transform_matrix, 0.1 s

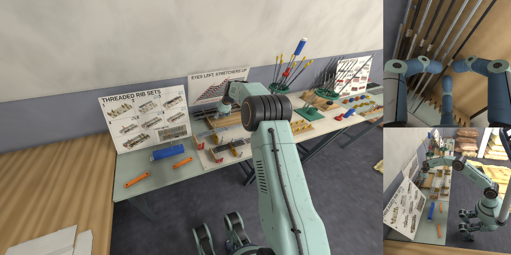R 680 -208 18, 30 0 -95, -95 -1 -30, 19, tips 0 -17 132, 16 9 133, -15 9 132. Base. Head -18 45. Camera 86 185 586, 67 -22 -71, -31 -95 0
matrix: 0.014 -0.952 0.305 0.680 -1.000 -0.013 0.005 -0.208 0.000 -0.305 -0.952 0.018; gripper: 0.019; thumb: 0.000 -0.017 0.132; index: 0.016 0.009 0.133; middle: -0.015 0.009 0.132
base: 0.000 0.000 0.000
head: -0.314 0.785

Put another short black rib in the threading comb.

matrix: 0.014 -0.953 0.302 0.680 -1.000 -0.013 0.005 -0.208 -0.001 -0.302 -0.953 0.017; gripper: 0.010; thumb: 0.000 -0.013 0.133; index: 0.011 0.007 0.133; middle: -0.011 0.006 0.132
head: -0.313 0.785
